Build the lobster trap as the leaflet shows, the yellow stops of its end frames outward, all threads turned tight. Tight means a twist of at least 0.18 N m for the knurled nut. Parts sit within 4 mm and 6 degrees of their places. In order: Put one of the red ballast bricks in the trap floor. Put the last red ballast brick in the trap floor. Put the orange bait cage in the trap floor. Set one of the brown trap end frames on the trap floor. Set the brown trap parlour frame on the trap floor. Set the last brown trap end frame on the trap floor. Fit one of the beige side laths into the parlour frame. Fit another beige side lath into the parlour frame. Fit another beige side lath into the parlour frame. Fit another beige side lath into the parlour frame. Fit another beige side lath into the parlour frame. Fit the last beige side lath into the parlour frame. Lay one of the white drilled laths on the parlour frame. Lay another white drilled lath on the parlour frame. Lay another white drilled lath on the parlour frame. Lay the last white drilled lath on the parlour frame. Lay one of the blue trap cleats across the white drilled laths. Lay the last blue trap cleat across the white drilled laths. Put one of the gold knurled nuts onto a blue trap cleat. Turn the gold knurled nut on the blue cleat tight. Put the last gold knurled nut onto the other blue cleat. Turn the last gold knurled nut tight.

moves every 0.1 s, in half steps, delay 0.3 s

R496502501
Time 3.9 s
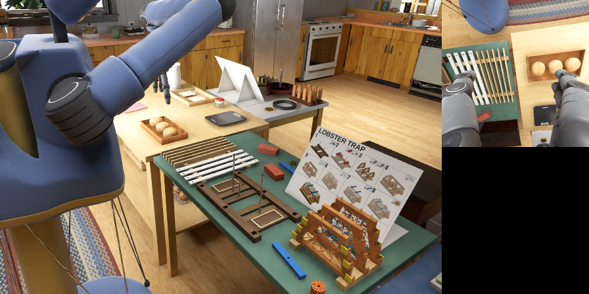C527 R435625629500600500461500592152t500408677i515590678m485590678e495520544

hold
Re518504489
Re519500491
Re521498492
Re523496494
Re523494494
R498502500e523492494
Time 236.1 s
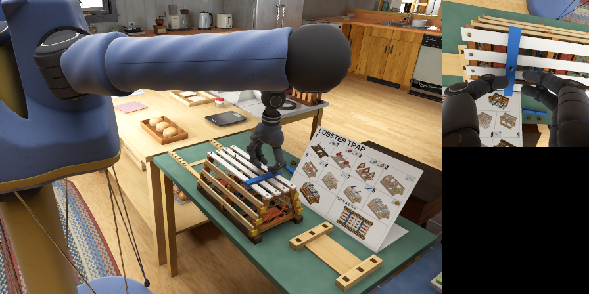C527 R543650504498600505436495577022t500477659i515521660m485521660e537530397

R552502611500434498500e524500612
R554506608500434498500e518502615
R554506610500434498500e512498622
R554512608501436496500
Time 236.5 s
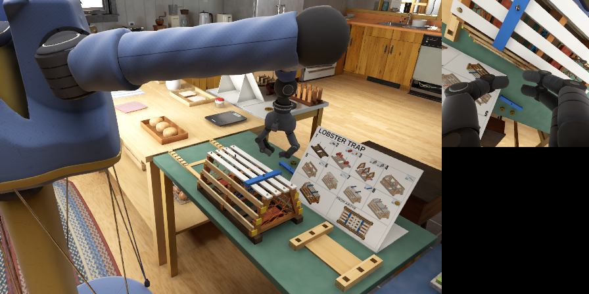C527 R555649527496600502409496542022t500477659i515521660m485521660e544525422

R551518605501440496500
R544544590501446496500
R538570577502454498500
R532590567502462498500
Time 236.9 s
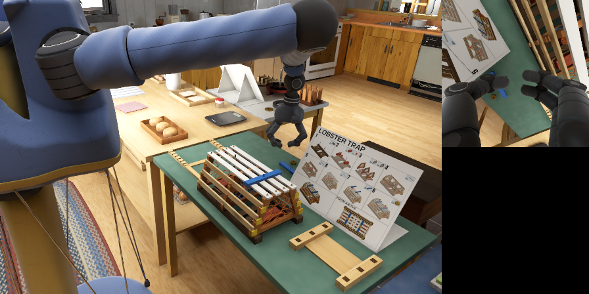C527 R567651550496600500400496495022t500477659i515521660m485521660e546523449

R530598564501468496500e495574596
R529602560501480496500e491578589
R526598556501490496500
R522580545
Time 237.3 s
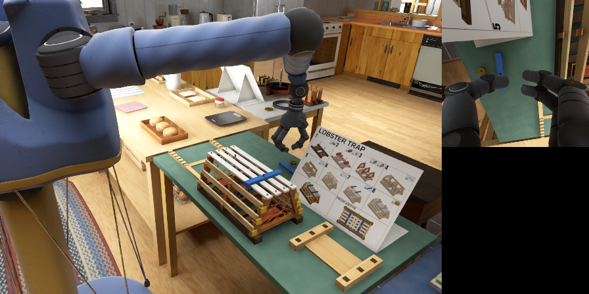C527 R575664565496600499406496466022t500477659i515521660m485521660e546530472

R514558532
R507530515
hold
hold
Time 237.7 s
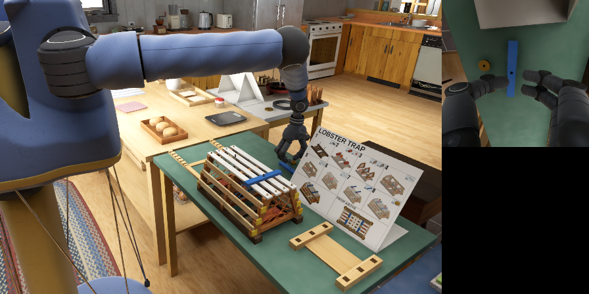C527 R581683577497600498410496456022t500477659i515521660m485521660e543544490

R496500499
R496502501500500500500
hold
hold
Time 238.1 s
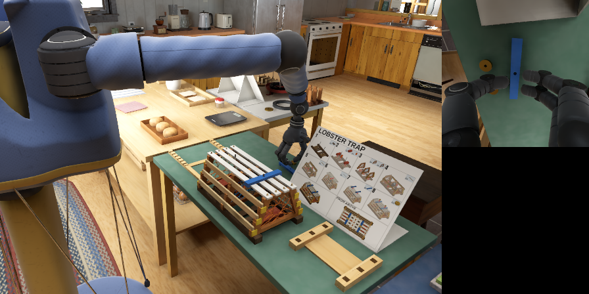C527 R583687579498600499410498457022t500477659i515521660m485521660e543547492

hold
hold
hold
hold
R496500499
